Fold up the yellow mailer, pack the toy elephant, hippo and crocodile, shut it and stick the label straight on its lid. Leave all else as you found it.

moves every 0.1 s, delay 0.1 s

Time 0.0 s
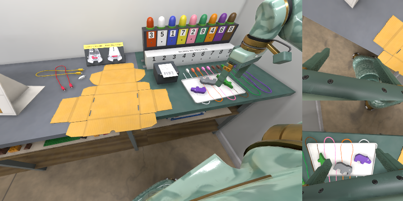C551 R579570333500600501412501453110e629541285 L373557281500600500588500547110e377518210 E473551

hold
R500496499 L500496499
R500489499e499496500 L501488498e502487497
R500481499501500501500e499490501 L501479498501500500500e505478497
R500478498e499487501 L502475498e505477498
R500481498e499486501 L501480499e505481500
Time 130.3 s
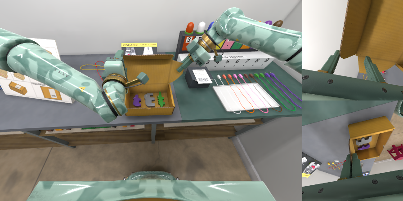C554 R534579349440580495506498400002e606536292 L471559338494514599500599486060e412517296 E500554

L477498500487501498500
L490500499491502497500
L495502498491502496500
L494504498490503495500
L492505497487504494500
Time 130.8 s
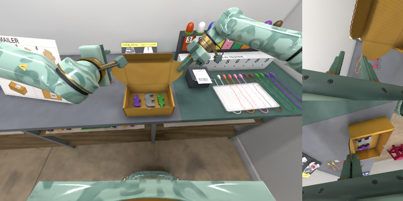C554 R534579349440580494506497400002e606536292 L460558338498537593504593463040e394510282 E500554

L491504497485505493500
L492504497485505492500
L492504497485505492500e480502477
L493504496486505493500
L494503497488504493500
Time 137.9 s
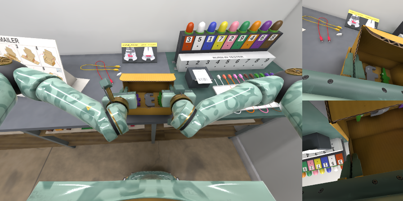C554 R525586329500534594400498501002e593558296 L472588325491535593599495511002e410555295 E500554

R498513493515503505500e497543484 L500512494516497499500e501558479
R499512494512501504500e499529486 L500510494514498501500e502534486
R500510495509499502500e501519490 L500508496511499501500e502520491
R500507496506499501500e501511493 L500505498507500500500e501512494
R500505497e501507496 L499503499504500500500
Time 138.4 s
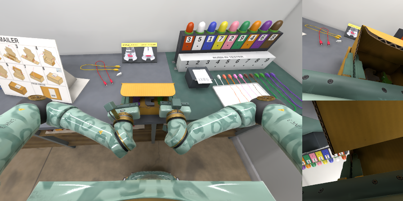C554 R525591326501511599400493502002e592574290 L473592322489512599599492512002e411573288 E500554

R500503498500500501500e501502498
Re501500499
R500502499 L500500501
hold
R500502502 L500500503500499500500
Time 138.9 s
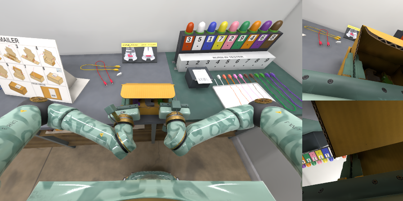C554 R525591326502509600400493502002e592575290 L473593322489511599599492512002e411573288 E500554

R500502507 L499500508
R500502511e503495502 L499500512e499493503
R499502511e503497500 L499500512e498495502
R499502508e503498500 L499500509e499497501
hold
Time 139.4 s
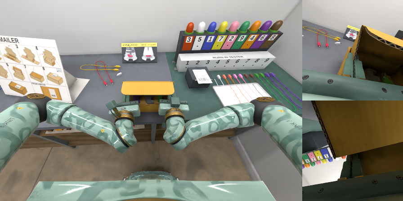C554 R525592331502509600400493502002e592574290 L472593327489511599599492512002e410571289 E500554

L499500501500501501524
L498500500500503503500
L498499495500503504500e494499498
L499498485500503504500e492511491
L501497475500503503500e493523484
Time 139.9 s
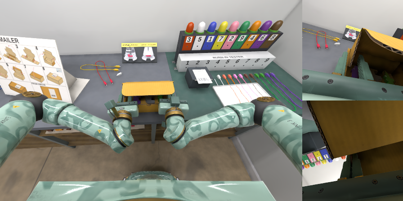C554 R525592331501509600400493502002e593573290 L472593326492510599600497508026e409569290 E500554

L501496467e496534476
L497497470500500501500e494530475
L489499484499500501500e487511483
L479500496498500502500e477493488
L471502501498501503500e467484488
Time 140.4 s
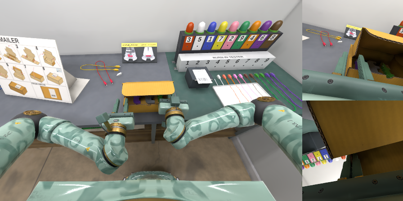C554 R525592331501509600400493502002e593573290 L469592314494512599600500506026e404581279 E500554

L468502508497501505500e464476488
L470503519496502507500e468466494
L475502527495502508500e476460501
L479500531495501509500e483460505
L485498527495502509522
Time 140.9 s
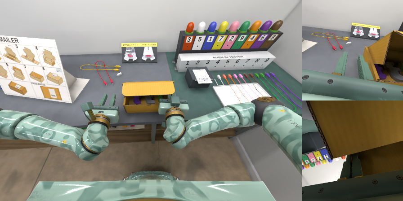C554 R525591331501509600400493502002e593573290 L453593322495518598599512503026e388565275 E500554

L492497517494503509500
L498497508493504509500
L500496505493505509500
L501495505493505509500
L502495505492506510500
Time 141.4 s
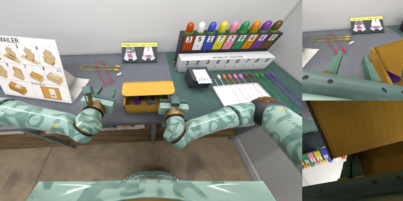C554 R525592331501509600400493502002e593573290 L450591330498529596596529494048e384551277 E500554

L502494505491506511500
L502493506491506512500e500474504
L503491506491507513500
L504490506490507514500
L504490506490507514500
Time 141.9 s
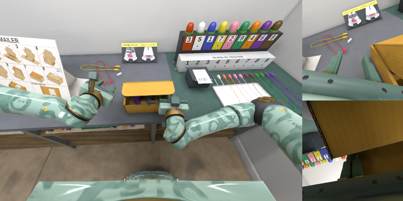C554 R525592331501509600400493502002e593573290 L451588333501545589585547476048e383539278 E500554

L504489506490507513500
L504489505490507513500
L504489504490507514500e509472505
L505489503490507514500
L506489502490507513500
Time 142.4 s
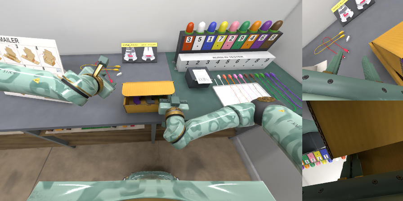C554 R525592331501509600400493502002e593573290 L453582336499561579567560455048e387525280 E500554

L511485499490508512500
L517478496491510511500
L525471492492511510500
L532467486491511509500
L535465483491512510500
